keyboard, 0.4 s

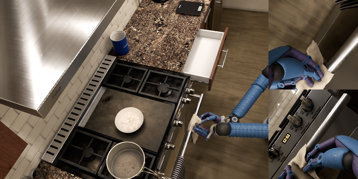R 192 1576 845, -83 -20 -52, -53 0 85, 0, tips 14 37 143, 24 47 143, 6 47 143, -10 42 138. L 144 1537 789, -75 29 59, -27 -95 11, 0, tips 13 -43 142, 23 -43 142, 6 -49 143, -10 -42 138. Camera 2310, -14 79 60, 99 17 0

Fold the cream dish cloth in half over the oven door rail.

-
